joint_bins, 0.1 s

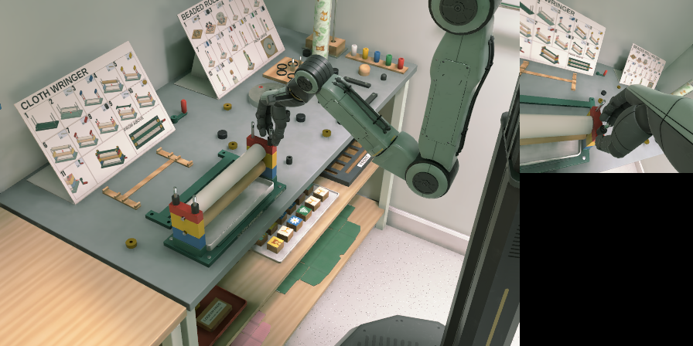R joints 16 -6 131 -16 -92 33, 475 -151 176, 8 8 -99, 61 -79 -1, 29, tips 20 32 149, 31 80 150, 8 81 150, -13 48 78. Torso joints 731. Base. Camera 206 1189 1119, 17 -77 -62, -98 -22 0

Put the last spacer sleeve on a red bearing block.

130 135 135 128 115 121 66 128 128 128 128 128 128 128 128 128 128 128 128 128 128 128 128
